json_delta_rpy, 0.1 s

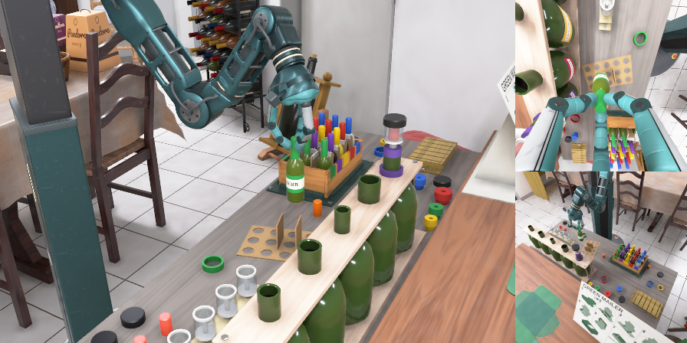R 313 -371 284, 0 -1 -100, -7 100 -1, 11, tips 0 -15 151, 11 7 152, -12 7 151. Base. Camera -242 -1294 751, 41 80 -44, 88 -47 -4

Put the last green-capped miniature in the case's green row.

{"arm": {"position": {"x": 11.4, "y": 20.0, "z": 6.4}, "rotation": {"roll": -0.7, "pitch": -0.1, "yaw": 3.1}, "grip": 0.07}}
